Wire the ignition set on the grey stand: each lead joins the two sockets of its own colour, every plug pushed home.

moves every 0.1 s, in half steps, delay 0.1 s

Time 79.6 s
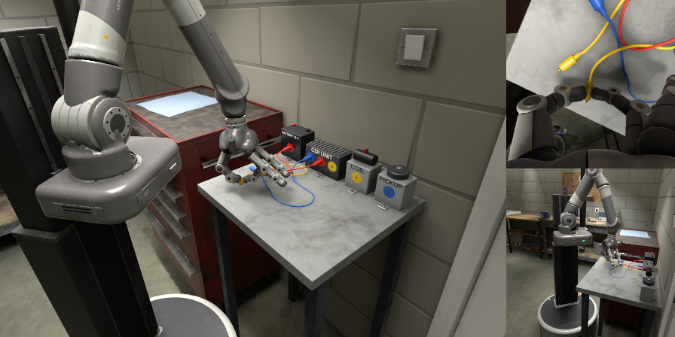C528 R491623450508599490598491484005t500481656i530626656m500510658r470625657e438469442

R543490501501428490500
R545492502503432490500
R543494501502438492500
R543496501504446493500e532498467
R539496502504452495500e530500467
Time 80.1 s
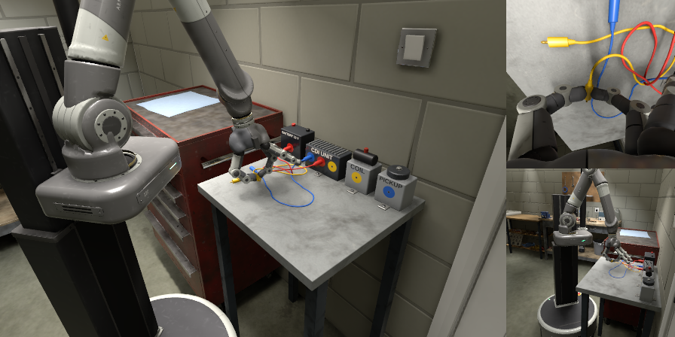C528 R503621451520598500586483547005t500481656i530626656m500510658r470625657e445467433

R537496502504454495500e533500463
R537496500505456495500e536500458
R535498499505458497500e539502455
R533498501505460497500e540506453
R534498503505460495500e538506452
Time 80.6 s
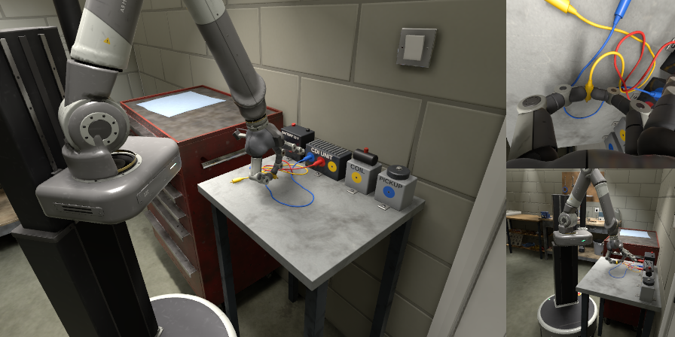C528 R513620451521597512557477579005t500481656i530626656m500510658r470625657e454467423

R537498502507458498500e542510453
R541498503507454498500e545514448
R545498504507450498500e549520443
R553500502509442498500e558528439
R563498505511434499500e567540435
